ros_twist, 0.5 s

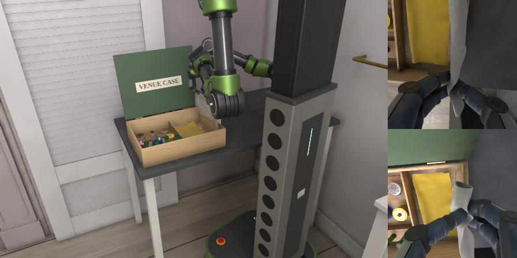R 434 49 200, 5 -2 -100, -22 -98 0, 0, tips 0 11 138, 12 20 145, -12 20 145. L 274 65 199, 2 0 -100, -21 -98 0, 0, tips 0 5 146, 12 -5 147, -12 -5 148. Base. Camera -668 861 715, 72 -51 -46, -60 -80 -4

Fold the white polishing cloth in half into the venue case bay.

right_twist: {linear: {x: -0.001, y: -0.004, z: -0.078}, angular: {x: -0.01, y: -0.03, z: 0.00}}
right_gripper: {position: 0.000}
right_thumb: {thumb_x: 0.000, thumb_y: 0.000, thumb_z: 0.000}
right_index: {index_x: 0.000, index_y: 0.000, index_z: 0.000}
right_middle: {middle_x: 0.000, middle_y: 0.000, middle_z: 0.000}
left_twist: {linear: {x: -0.002, y: -0.005, z: -0.078}, angular: {x: 0.00, y: -0.02, z: 0.00}}
left_gripper: {position: 0.000}
left_thumb: {thumb_x: 0.000, thumb_y: 0.000, thumb_z: 0.000}
left_index: {index_x: 0.000, index_y: 0.000, index_z: 0.000}
left_middle: {middle_x: 0.000, middle_y: 0.000, middle_z: 0.000}
cmd_vel: {linear: {x: 0.000, y: 0.000}, angular: {z: 0.000}}
